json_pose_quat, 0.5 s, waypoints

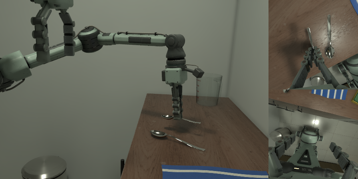R 407 -14 1077, 0 0 -100, 0 -100 0, 116. L 694 277 867, 10 -3 -99, -36 -93 0, 5. Camera 638 -515 1136, -12 97 -23, 99 13 2
{"right": {"position": [0.407, -0.014, 1.077], "rotation": [0.002, -1.000, 0.001, -0.001], "gripper": 0.116}, "left": {"position": [0.694, 0.277, 0.867], "rotation": [0.008, 0.982, -0.181, 0.051], "gripper": 0.005}}

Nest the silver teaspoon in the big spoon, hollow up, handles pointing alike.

{"left": {"position": [0.697, 0.261, 0.862], "rotation": [0.025, 0.970, -0.236, 0.055], "gripper": 0.000}}
